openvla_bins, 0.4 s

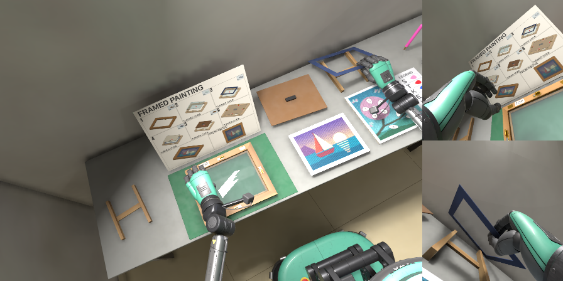R 600 -299 1048, -22 -51 83, -45 -70 -55, 0, tips 15 48 120, 19 56 124, 4 51 122, -12 52 120, -28 55 109. L -26 121 880, -8 -3 100, 47 88 6, 20, tips 15 -29 125, 21 -64 125, 4 -64 125, -12 -65 121, -27 -67 109. Base. Camera 1009, -15 -39 -91

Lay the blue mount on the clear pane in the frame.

115 97 84 153 117 110 0 128 129 128 128 128 128 128 128 129 128 127 127 128 128 128 128 128 128 128 128 128 54 128 128 128 128 128 128 128 128 128 128 128 128 128 128 128 128 128 128
